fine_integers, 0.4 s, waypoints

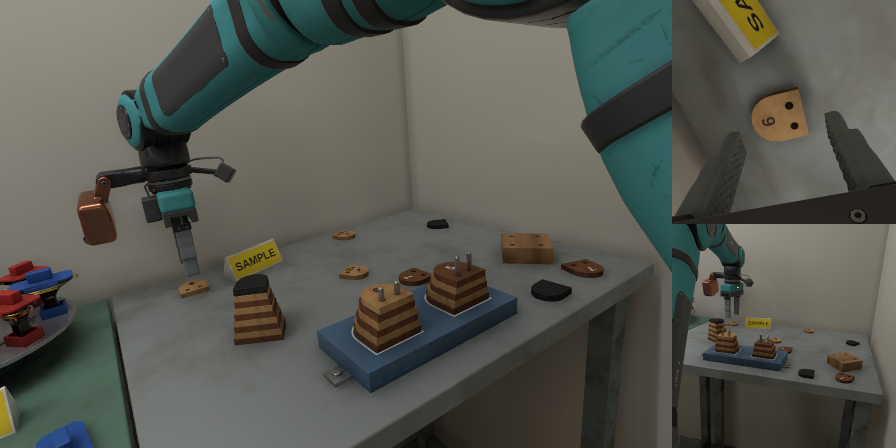R 726 526 52, 0 0 -100, -93 -36 1, 61. Camera 93 328 263, 96 -7 -28, -10 -99 -11
72622,52629,5154,25818,-17780,-20,6083

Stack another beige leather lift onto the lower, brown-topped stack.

73169,53113,3436,26020,-17595,-16,6083
